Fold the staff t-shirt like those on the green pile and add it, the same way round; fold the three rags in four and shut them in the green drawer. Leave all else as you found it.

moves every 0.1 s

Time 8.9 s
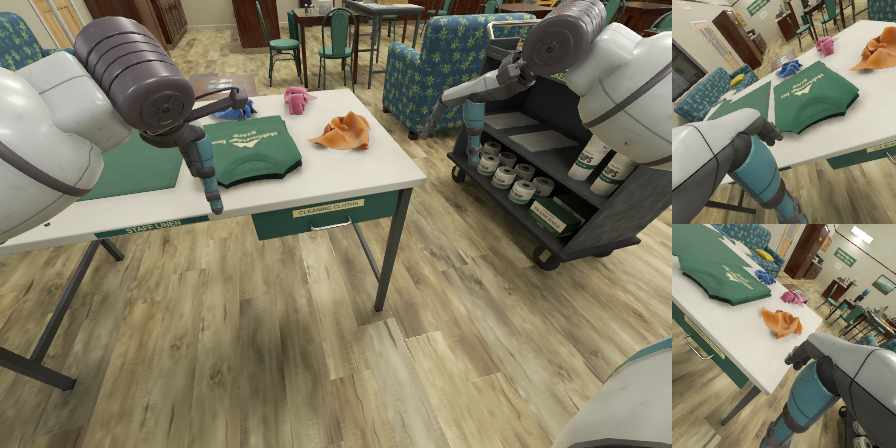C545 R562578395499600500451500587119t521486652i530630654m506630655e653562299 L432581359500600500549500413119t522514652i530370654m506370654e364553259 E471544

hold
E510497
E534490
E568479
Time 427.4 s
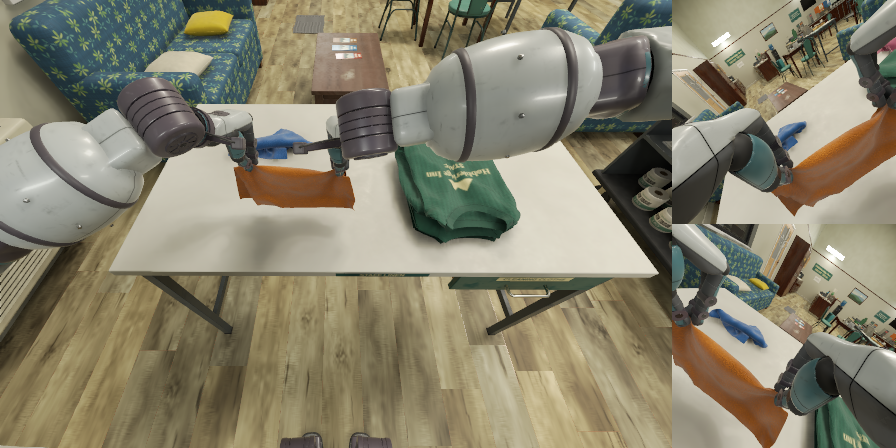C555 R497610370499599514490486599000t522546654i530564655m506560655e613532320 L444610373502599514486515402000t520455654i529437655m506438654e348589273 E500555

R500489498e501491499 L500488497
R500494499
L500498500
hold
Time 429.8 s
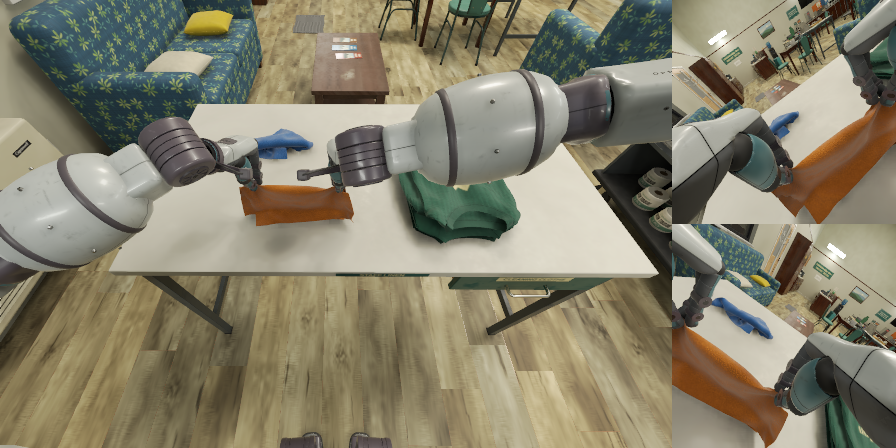C555 R497626370499599513490487599000t522546654i530564655m506560655e611540321 L444625370502599513485513402000t520455654i529437655m506438654e347593268 E500555

R500521512e497511502 L500521512498500500500
R500520514498500500500e495509503 L500520514498500500500
R500518515497500500500e495507503 L500518516498500501500
R500517516e495507503 L500517516498500501500
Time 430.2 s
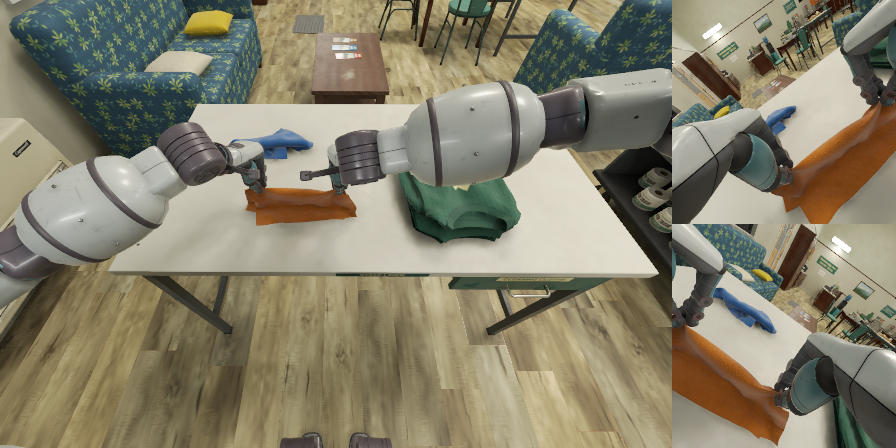C555 R497634376499600510490490599000t522546654i530564655m506560655e609544322 L444634376501600509485509402000t520455654i529437655m506438654e351596271 E500555

R501517517498500500500e494507503 L500517516498500500500
R501517517498500500500e494506503 L500517517498500500500
R500516517497500500500 L500516518498500500500
R500516518497500500500 L500515518497500501500
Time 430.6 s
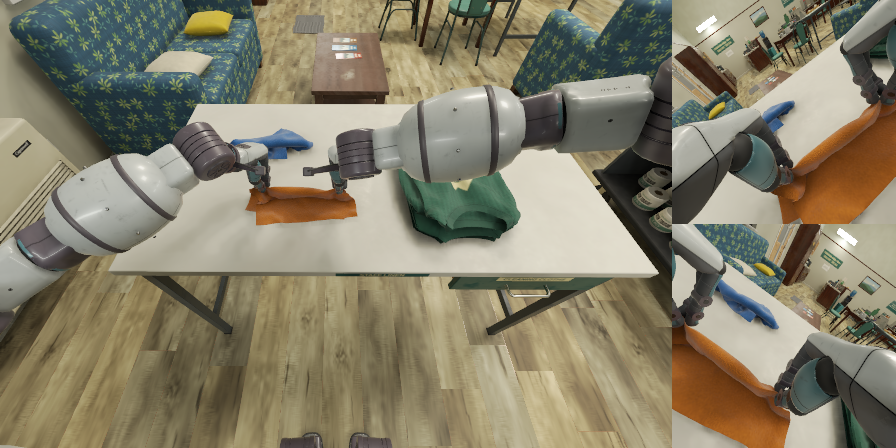C555 R497641383499600506490494599000t522546654i530564655m506560655e606546324 L444641383501600505485505401000t520455654i529437655m506438654e355599275 E500555

R500515519497500500500 L501514519497500501500
R501514519497500500500 L501514519497500500500
R501513520498500500500e490503505 L501514520497500500500
R500512520498500500500 L500512520
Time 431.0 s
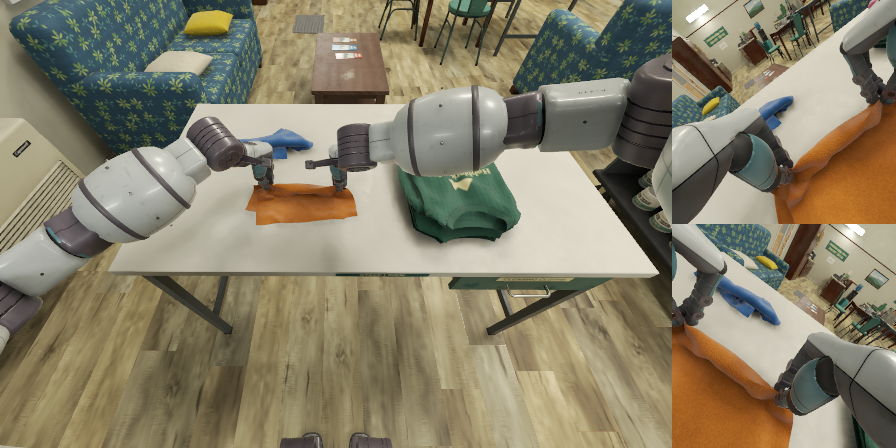C555 R497647392500600501490499599000t522546654i530564655m506560655e602549326 L444647392500600500485500401000t520455654i529437655m506438654e360601280 E500555

R500511519 L500510518499500500500
R500509517 L499509516
R500506512500500500500 L500506512e506499507
R500504508 L500503508
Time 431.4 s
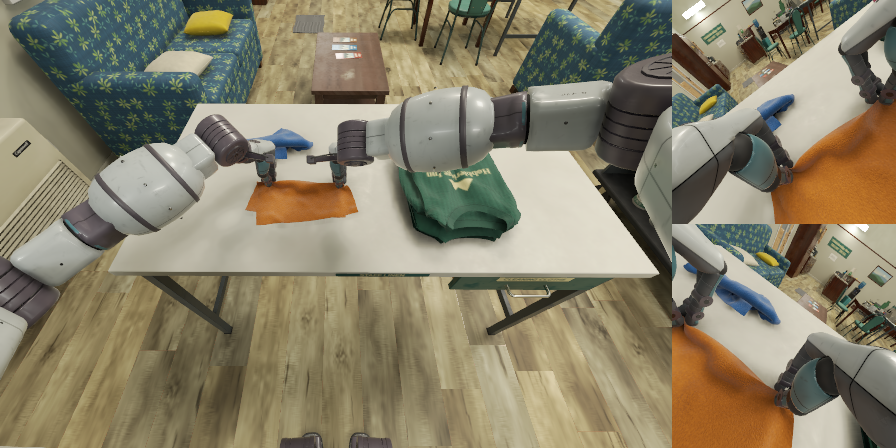C555 R497650398500600500490500600000t522546654i530564655m506560655e599551327 L444650398500600499485499401000t520455654i529437655m506438654e364602284 E500555

R500501504 L500501505
L500502501
hold
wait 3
L500500501t503479493i500513495m501505498
